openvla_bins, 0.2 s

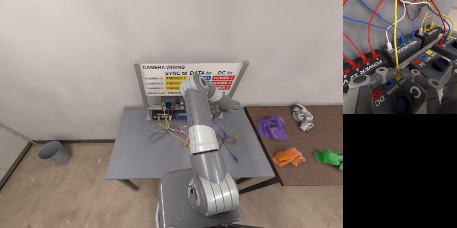R 240 -32 1064, -53 5 85, -76 -47 -45, 3, tips 0 -17 160, 30 127 155, 0 9 160, -30 126 155. Base. Camera 988, 0 -62 -79

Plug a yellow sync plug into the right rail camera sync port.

128 129 127 128 128 128 13 128 125 128 128 128 128 128 131 128 128 128 128 128 128 128
